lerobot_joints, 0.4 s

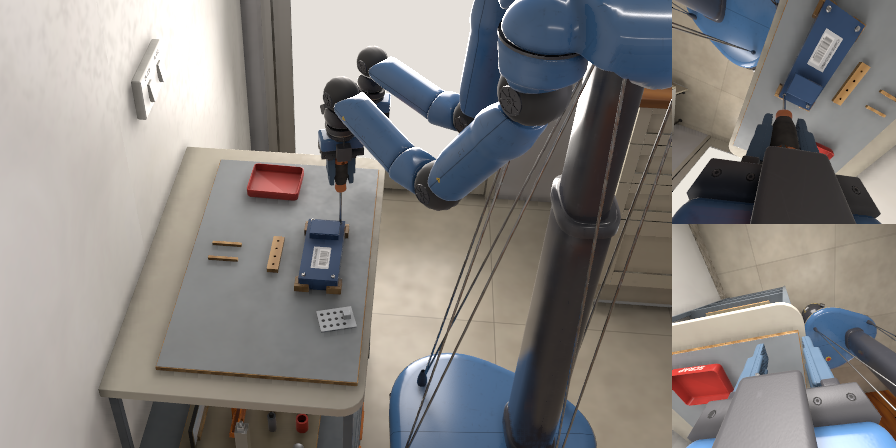R joints 46 -4 100 0 -96 49, 310 -453 101, 0 0 -100, -100 9 0, 50. L joints -53 24 79 0 -103 154, 382 -183 189, 0 0 -100, 98 19 0, 33. Torso joints 828. Base. Camera 377 1392 1468, 1 -74 -67, -100 -1 0
{"right_j1.pos": 46.0, "right_j2.pos": -4.1, "right_j3.pos": 100.2, "right_j4.pos": 0.2, "right_j5.pos": -96.2, "right_j6.pos": 49.2, "right_grip.pos": 53, "left_j1.pos": -52.8, "left_j2.pos": 24.2, "left_j3.pos": 78.8, "left_j4.pos": 0.1, "left_j5.pos": -103.1, "left_j6.pos": 153.6, "left_grip.pos": 35, "t1.pos": 828.2, "forward.pos": 0.0, "left.pos": 0.0, "turn_left.pos": 0.0}

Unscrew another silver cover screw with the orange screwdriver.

{"right_j1.pos": 46.0, "right_j2.pos": -4.2, "right_j3.pos": 100.3, "right_j4.pos": 0.2, "right_j5.pos": -96.2, "right_j6.pos": 49.2, "right_grip.pos": 53, "left_j1.pos": -52.8, "left_j2.pos": 24.2, "left_j3.pos": 79.9, "left_j4.pos": 0.1, "left_j5.pos": -104.1, "left_j6.pos": 157.5, "left_grip.pos": 0, "t1.pos": 828.1, "forward.pos": 0.1, "left.pos": -0.1, "turn_left.pos": 0.0}
